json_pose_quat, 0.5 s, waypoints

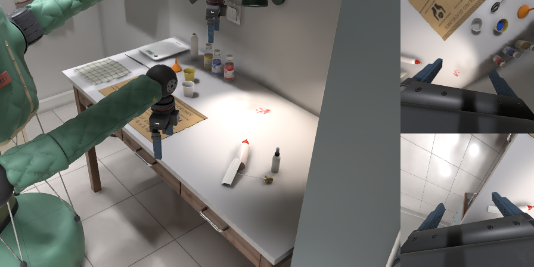R 765 -192 211, 0 0 -100, 0 100 0, 110. L 798 413 306, 0 0 -100, 0 100 0, 110. Camera 1090 -1217 1014, -17 80 -58, 98 21 1
{"right": {"position": [0.765, -0.192, 0.211], "rotation": [0.000, 0.000, -1.000, 0.001], "gripper": 0.110}, "left": {"position": [0.798, 0.413, 0.306], "rotation": [0.001, 0.000, -1.000, 0.000], "gripper": 0.110}}

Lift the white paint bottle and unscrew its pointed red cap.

{"right": {"position": [0.779, -0.176, 0.203], "rotation": [0.007, -0.057, -0.998, -0.009], "gripper": 0.062}}
